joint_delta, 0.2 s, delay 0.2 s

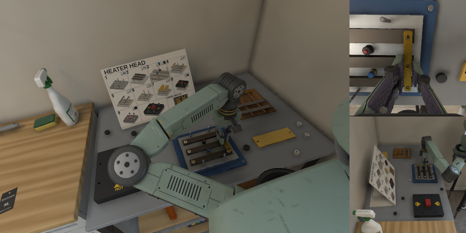R joints -64 102 66 133 65 98 106, 539 -33 908, 0 0 -100, 0 -100 0, 13. Torso joints 579. Base. Camera 160 205 1459, 71 -10 -69, -25 -96 -11

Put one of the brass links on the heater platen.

R500492513508513494503495 B500500500
